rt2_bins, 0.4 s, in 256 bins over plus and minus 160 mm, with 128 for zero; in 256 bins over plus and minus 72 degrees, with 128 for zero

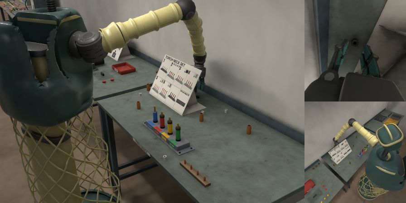R 803 -430 70, -6 3 -100, -89 45 7, 45. Base. Camera -1059 -1331 957, 74 51 -43, 55 -84 -5

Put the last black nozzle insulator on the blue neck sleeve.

0 128 128 119 128 128 128 152 128 128 128
